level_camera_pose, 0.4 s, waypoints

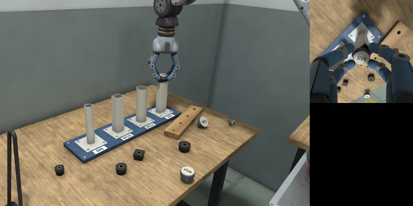R 50 326 917, 0 100 -1, 99 0 10, 25, tips 19 -20 147, 18 21 147, -18 20 147, -18 -21 147. Base. Camera 1261, 2 44 90, 100 -6 0
R513582479500600499599500510025t500500500i500500500m500500500r500500500 B500500500

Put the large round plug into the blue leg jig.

R513577479499600502599501511023t500499500i500499499
